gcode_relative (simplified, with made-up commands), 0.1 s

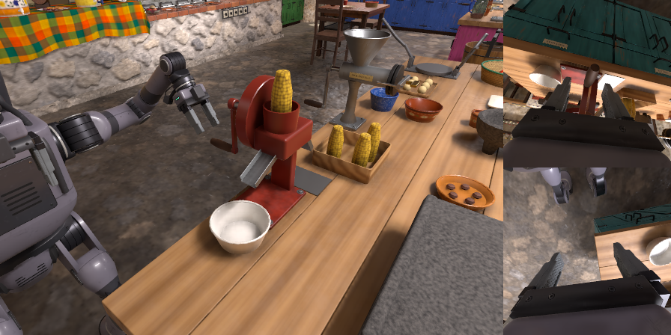R 340 25 1130, 0 0 -100, 0 100 0, 94. L 249 540 1016, 59 -1 -80, -4 100 -4, 58. Camera 885 -44 1445, -51 65 -57, 79 62 -1

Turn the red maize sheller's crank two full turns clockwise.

T2 G91 G1 X-1.7 Y4.5 Z-4.2 A-1.9 B-3.1 C0.0 S58.2
